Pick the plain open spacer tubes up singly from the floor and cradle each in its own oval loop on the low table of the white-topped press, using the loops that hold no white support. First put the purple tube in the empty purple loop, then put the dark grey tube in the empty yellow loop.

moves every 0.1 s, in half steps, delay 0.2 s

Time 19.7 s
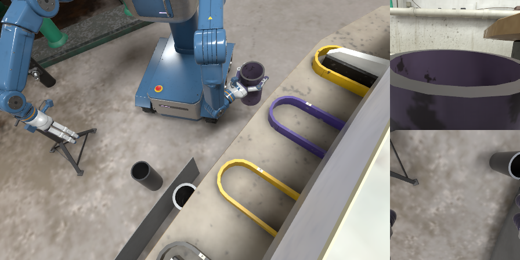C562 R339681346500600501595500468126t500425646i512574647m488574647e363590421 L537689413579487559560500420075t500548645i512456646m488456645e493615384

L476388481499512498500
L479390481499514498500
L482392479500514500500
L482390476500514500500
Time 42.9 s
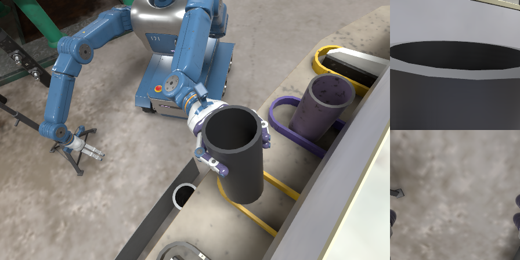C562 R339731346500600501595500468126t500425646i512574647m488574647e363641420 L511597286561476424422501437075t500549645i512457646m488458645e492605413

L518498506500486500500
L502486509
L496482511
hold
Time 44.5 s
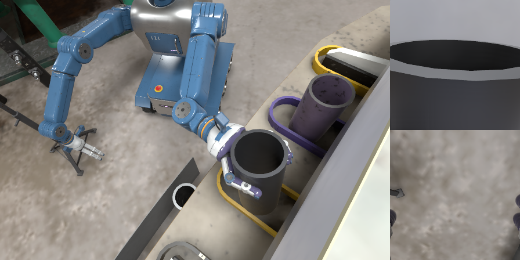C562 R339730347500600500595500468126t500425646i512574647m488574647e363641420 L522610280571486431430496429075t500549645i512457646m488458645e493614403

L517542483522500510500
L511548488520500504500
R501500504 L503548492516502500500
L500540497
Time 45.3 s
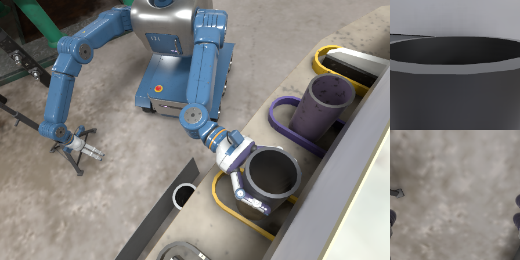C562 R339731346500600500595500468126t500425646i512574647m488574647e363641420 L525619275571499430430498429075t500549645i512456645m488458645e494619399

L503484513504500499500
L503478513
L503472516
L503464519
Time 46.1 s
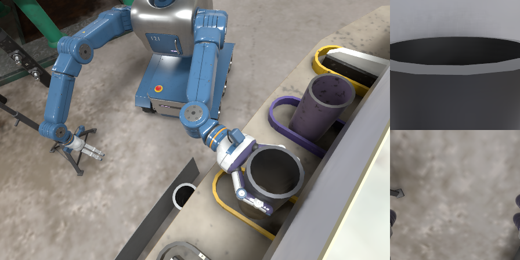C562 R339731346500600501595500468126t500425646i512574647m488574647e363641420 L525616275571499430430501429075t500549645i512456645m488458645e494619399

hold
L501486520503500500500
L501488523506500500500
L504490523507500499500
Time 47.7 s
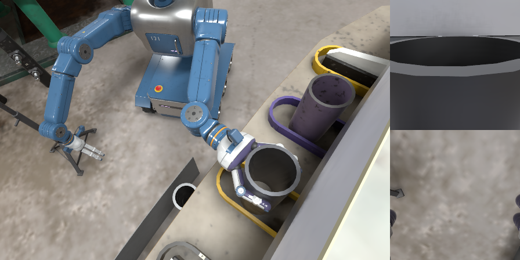C562 R339731346500600501595500468126t500425646i512574647m488574647e363641420 L525619277571499430430505429075t500549645i512456645m488458645e495616402

L502500514495500507500t500499500i500500501m500500501
L494500518498500507500t500502500i500498500m500498500
L486500520t500503500i500496500m500497500
L478500527t500509501i500488500m500487500
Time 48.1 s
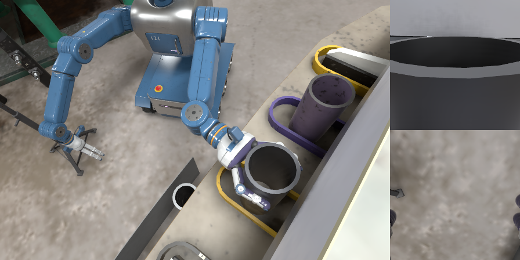C562 R339731347500600500595500468126t500425646i512574647m488574647e363641420 L525619278571499430430502429082t500553644i512454646m488456646e495615402

L473502533503504503500t500521500i500479500m500477500
L462498545501508502500t500521500i500472499m500470499
L456492559501510502500t500510500i500484500m500483500
L449486573501516502500t500503500i500493500m500493500
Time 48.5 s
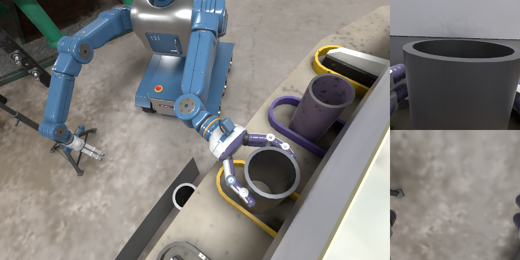C562 R339731347500600500595500468126t500425646i512574647m488574647e363641420 L519617285569499428428501431125t500574645i512432646m488432647e494608409

L445480584501518502500t500499501i500501501m500501501
L445476592501518502500t500499500
L448476590503516500500m500501500
L454478579503510500500t500499500m500501500
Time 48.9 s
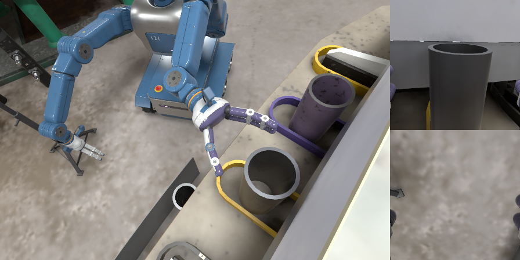C562 R339731347500600500595500468126t500425646i512574647m488574647e363641420 L507613301559498419419501441126t500576645i512426646m488425647e492594428

L465482561501504502500
L479492534501502502500
hold
hold
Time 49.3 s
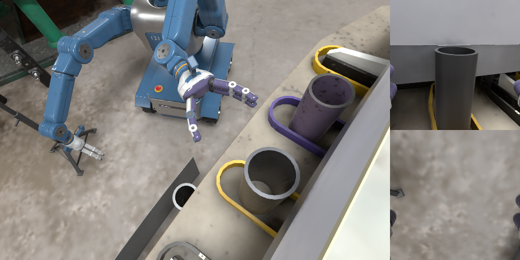C562 R339731347500600500595500468126t500425646i512574647m488574647e363641420 L499609314555498416416501445126t500575645i512426647m488426647e487589442

hold
hold
hold
L501500504
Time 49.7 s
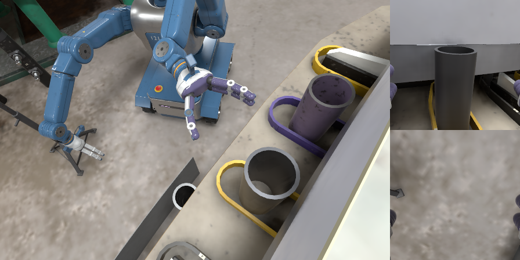C562 R339731347500600500595500468126t500425646i512574647m488574647e363641420 L499609314555499416416501445126t500575645i512426647m488426647e487589442

L501502504
L501502504
hold
hold
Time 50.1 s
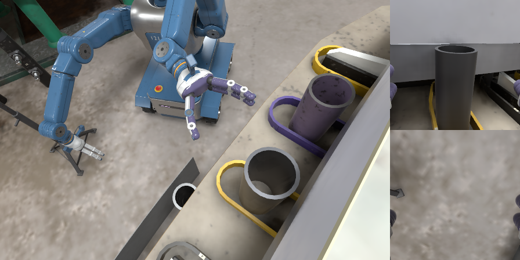C562 R339731347500600500595500468126t500425646i512574647m488574647e363641420 L499610314555499416416501445126t500575645i512426647m488426647e487589442

hold
hold
hold
hold
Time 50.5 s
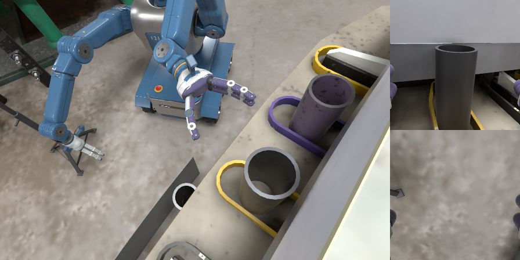C562 R339731347500600500595500468126t500425646i512574647m488574647e363641420 L499610314555499417417501445126t500575645i512426647m488426647e487589442

hold
hold
hold
hold
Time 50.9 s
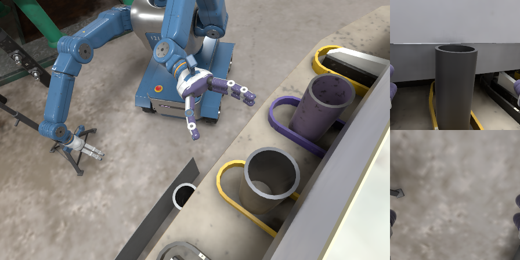C562 R339731347500600500595500468126t500425646i512574647m488574647e363641420 L499610314555499417417501445126t500575645i512426647m488426647e487589442

hold
hold
hold
hold
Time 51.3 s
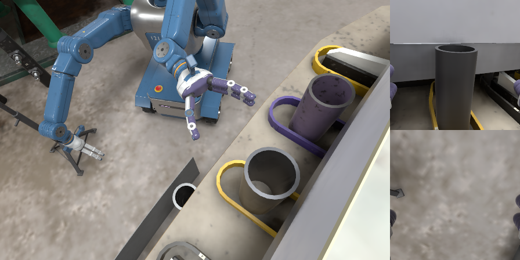C562 R339731347500600500595500468126t500425646i512574647m488574647e363641420 L499610314555499417417501445126t500575645i512426647m488426647e487589442

hold
hold
hold
hold
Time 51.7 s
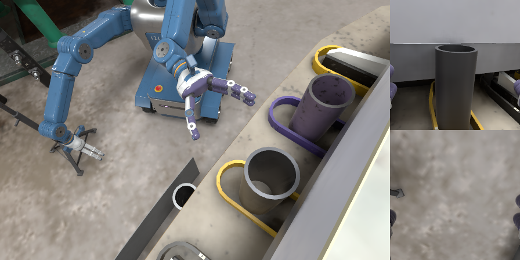C562 R339731347500600500595500468126t500425646i512574647m488574647e363641420 L499610314555499417417501445126t500575645i512426647m488426647e487589442

done
